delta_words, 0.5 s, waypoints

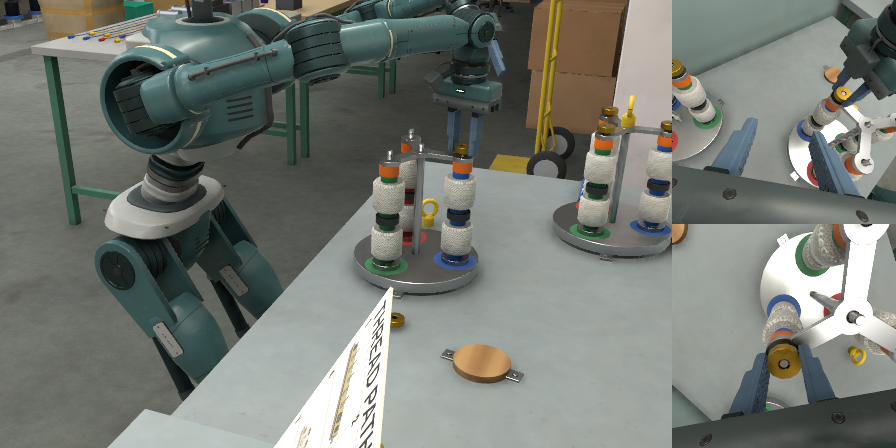R 231 439 1307, 0 100 0, -77 0 64, 31. L 295 342 1487, 24 67 -70, -95 0 -33, 55. Base. Camera 698, 0 41 91, 100 0 0

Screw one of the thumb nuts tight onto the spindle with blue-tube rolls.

R near 1 ccw 52 open 12 L right 0 B500500500
